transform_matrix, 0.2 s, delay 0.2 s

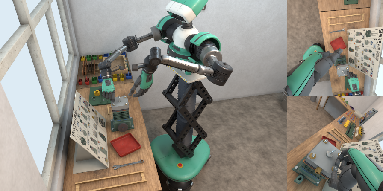R 545 26 191, -1 0 -100, 18 98 0, 10, tips 17 29 107, 18 64 108, 6 44 73, -10 40 65, -21 38 58. L 501 301 450, 32 -85 -42, 8 -41 91, 10, tips 69 -88 87, 29 -109 120, 5 -116 127, -18 -110 121, -41 -93 104. Base. Camera 838 1257 1057, -31 -77 -56, -91 40 -4
right matrix: -0.983 0.185 -0.005 0.545 0.185 0.983 -0.004 0.026 0.004 -0.005 -1.000 0.191; gripper: 0.010; thumb: 0.017 0.029 0.107; index: 0.018 0.064 0.108; middle: 0.006 0.044 0.073; ring: -0.010 0.040 0.065; little: -0.021 0.038 0.058
left matrix: 0.943 0.081 0.324 0.501 0.327 -0.413 -0.850 0.301 0.065 0.907 -0.415 0.450; gripper: 0.010; thumb: 0.069 -0.088 0.087; index: 0.029 -0.109 0.120; middle: 0.005 -0.116 0.127; ring: -0.018 -0.110 0.121; little: -0.041 -0.093 0.104
base: 0.000 0.000 0.000

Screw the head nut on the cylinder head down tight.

right matrix: -0.987 -0.158 -0.007 0.544 -0.159 0.987 0.005 0.028 0.006 0.006 -1.000 0.191; gripper: 0.009; thumb: 0.018 0.029 0.107; middle: 0.006 0.044 0.074; little: -0.021 0.039 0.059
left matrix: 0.943 0.080 0.323 0.501 0.327 -0.412 -0.851 0.302 0.065 0.908 -0.415 0.450; thumb: 0.068 -0.087 0.087; index: 0.029 -0.110 0.120; middle: 0.005 -0.117 0.127; little: -0.041 -0.093 0.105
